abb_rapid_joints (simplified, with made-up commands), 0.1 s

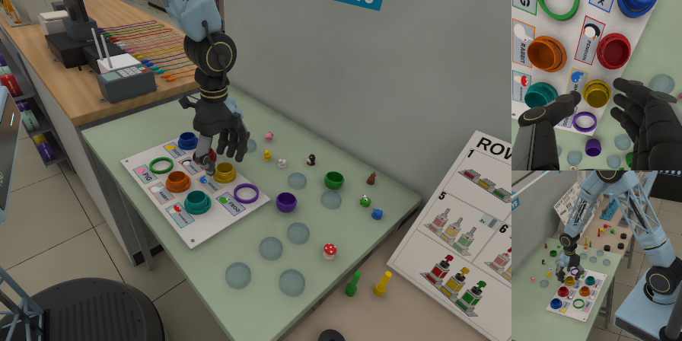R joints 3 32 5 126 -5 20 -25, 580 15 62, 3 1 -100, 86 52 3, 58, tips 0 -40 176, 30 36 178, 0 41 178, -30 39 178. Torso joints 531. Base. Camera 381 -567 548, 35 67 -65, 90 -44 2
MoveAbsJ [2.8,32.1,4.7,126.2,-5.1,20.3,-25.2], v10, fine, tool0;
g_MoveTo 57.9;
Set_thumb [0.0,-40.4,176.1];
Set_index [30.3,36.4,177.8];
Set_middle [0.0,40.7,178.1];
Set_ring [-30.3,38.5,178.0];
Set_torso [530.8];
Set_base [0.0,0.0,0.0];

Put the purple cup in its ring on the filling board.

MoveAbsJ [6.9,31.4,6.2,124.2,-6.1,23.2,-29.8], v200, fine, tool0;
g_MoveTo 73.3;
Set_thumb [0.0,-48.8,176.1];
Set_index [30.3,46.4,177.8];
Set_middle [0.0,47.7,178.1];
Set_ring [-30.3,47.0,178.0];
Set_base [0.1,0.0,0.0];
